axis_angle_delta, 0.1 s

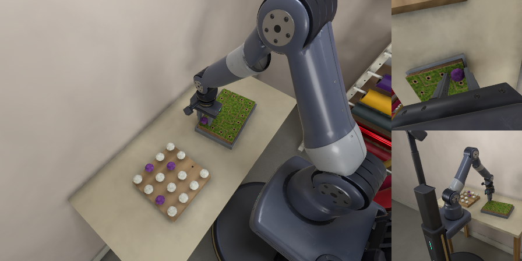R 501 -56 71, 0 0 -100, 99 13 0, 37. Base. Camera 228 332 770, 33 -40 -86, -78 -63 -1

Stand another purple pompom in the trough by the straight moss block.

position: 0.1 0.0 1.1
base: 0.0 0.0 0.0
